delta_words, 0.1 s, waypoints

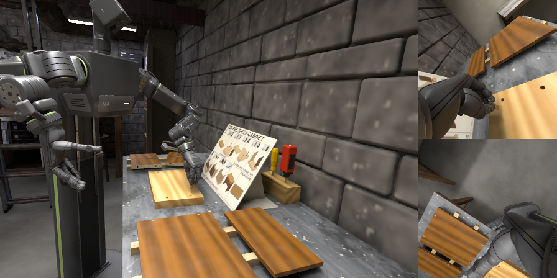R -264 176 501, 89 42 17, -41 91 -8, 81, tips 13 -10 103, 18 89 104, 3 90 105, -11 90 102, -24 88 86. L -48 329 841, 4 100 -3, -66 4 75, 0, tips 13 -34 103, 20 -45 105, 5 -46 104, -8 -35 49, -18 -33 44. Base. Camera 406, 1 19 98, 100 -5 0

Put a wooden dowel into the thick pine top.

R up 1 away 1 tipaway 0 L right 2 down 4 near 21 cw 1t500496499i499501498m500502499r500500500l501500501 B500500500
